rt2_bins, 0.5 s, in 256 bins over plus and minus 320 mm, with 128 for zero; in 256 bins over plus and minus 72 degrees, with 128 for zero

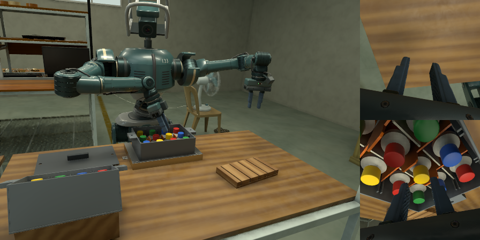R 316 11 123, 23 38 -90, -87 50 -1, 33. L 388 413 225, -1 0 -100, -35 -94 0, 33. Base. Camera 1243 -318 492, -87 37 -32, 37 93 6

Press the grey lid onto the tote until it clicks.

0 124 78 131 109 138 151 172 128 128 128 128 128 128 179 128 128 128
